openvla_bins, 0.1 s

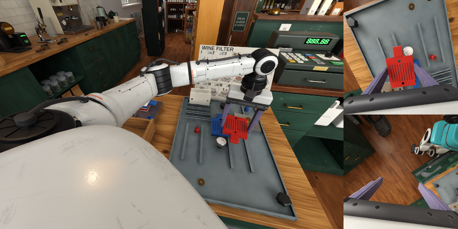R 482 232 -134, 0 75 66, -59 -54 61, 128. L 256 47 570, 1 75 66, -93 -23 28, 89. Base. Head 54 41. Camera 505, 0 -75 -66

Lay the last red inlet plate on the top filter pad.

128 128 128 128 128 128 255 109 119 132 129 141 137 158 128 128 128 128 128
